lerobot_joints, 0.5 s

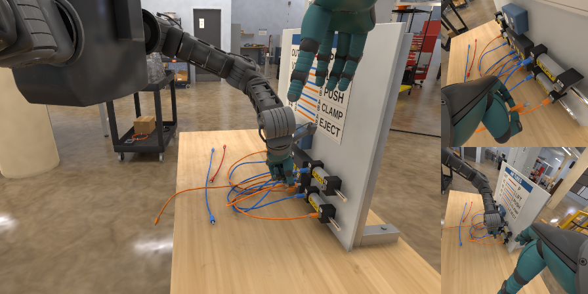R joints 107 62 -94 95 -53 75 148, 512 -243 513, -17 7 -98, 39 92 0, 96, tips 15 -12 123, 21 106 124, 4 106 125, -13 107 122. L joints 65 21 -91 89 -125 98 4, 512 76 167, 32 -23 -92, 28 -90 33, 1, tips 18 -35 106, 18 -58 108, 7 -45 63, -10 -42 56. Torso joints 570. Base. Camera 478 -629 575, -22 90 -38, 97 24 0
{"right_j1.pos": 107.1, "right_j2.pos": 62.2, "right_j3.pos": -93.9, "right_j4.pos": 94.6, "right_j5.pos": -52.9, "right_j6.pos": 74.6, "right_j7.pos": 148.1, "right_grip.pos": 100, "right_thumb_x.pos": 15.0, "right_thumb_y.pos": -12.1, "right_thumb_z.pos": 123.1, "right_index_x.pos": 21.1, "right_index_y.pos": 105.7, "right_index_z.pos": 124.2, "right_middle_x.pos": 4.0, "right_middle_y.pos": 106.3, "right_middle_z.pos": 125.3, "right_ring_x.pos": -12.5, "right_ring_y.pos": 106.7, "right_ring_z.pos": 121.6, "left_j1.pos": 65.2, "left_j2.pos": 21.0, "left_j3.pos": -91.2, "left_j4.pos": 89.2, "left_j5.pos": -125.0, "left_j6.pos": 98.1, "left_j7.pos": 4.2, "left_grip.pos": 1, "left_thumb_x.pos": 18.1, "left_thumb_y.pos": -35.0, "left_thumb_z.pos": 105.8, "left_index_x.pos": 18.3, "left_index_y.pos": -58.4, "left_index_z.pos": 108.1, "left_middle_x.pos": 6.7, "left_middle_y.pos": -44.5, "left_middle_z.pos": 63.0, "left_ring_x.pos": -10.0, "left_ring_y.pos": -42.5, "left_ring_z.pos": 56.4, "t1.pos": 569.6, "forward.pos": 0.0, "left.pos": 0.0, "turn_left.pos": 0.0}

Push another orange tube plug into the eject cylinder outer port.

{"right_j1.pos": 107.1, "right_j2.pos": 62.2, "right_j3.pos": -93.9, "right_j4.pos": 94.7, "right_j5.pos": -52.9, "right_j6.pos": 74.6, "right_j7.pos": 148.1, "right_grip.pos": 100, "right_thumb_x.pos": 14.9, "right_thumb_y.pos": -12.0, "right_thumb_z.pos": 123.1, "right_index_x.pos": 21.1, "right_index_y.pos": 105.6, "right_index_z.pos": 124.3, "right_middle_x.pos": 3.9, "right_middle_y.pos": 106.3, "right_middle_z.pos": 125.3, "right_ring_x.pos": -12.6, "right_ring_y.pos": 106.7, "right_ring_z.pos": 121.6, "left_j1.pos": 65.2, "left_j2.pos": 19.9, "left_j3.pos": -90.5, "left_j4.pos": 79.4, "left_j5.pos": -124.7, "left_j6.pos": 93.7, "left_j7.pos": -0.1, "left_grip.pos": 0, "left_thumb_x.pos": 20.7, "left_thumb_y.pos": -54.2, "left_thumb_z.pos": 93.8, "left_index_x.pos": 22.9, "left_index_y.pos": -38.4, "left_index_z.pos": 93.7, "left_middle_x.pos": 6.8, "left_middle_y.pos": -44.5, "left_middle_z.pos": 62.9, "left_ring_x.pos": -9.9, "left_ring_y.pos": -42.5, "left_ring_z.pos": 56.3, "t1.pos": 569.6, "forward.pos": 0.0, "left.pos": 0.0, "turn_left.pos": 0.0}
